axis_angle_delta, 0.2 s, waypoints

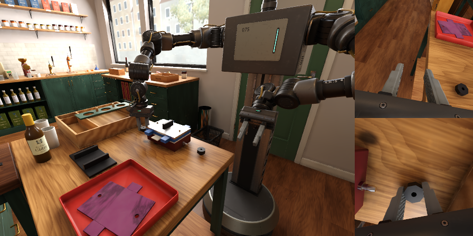R 574 -359 17, 1 0 -100, 52 -86 0, 30. L 512 137 110, 84 3 -54, 3 -100 0, 38. Camera 1011 280 382, -68 -62 -38, -67 74 -2

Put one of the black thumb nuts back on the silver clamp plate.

right position: -0.1 0.3 2.2; rotation: 0.00 0.01 1.00 2.7; gripper: 0.0
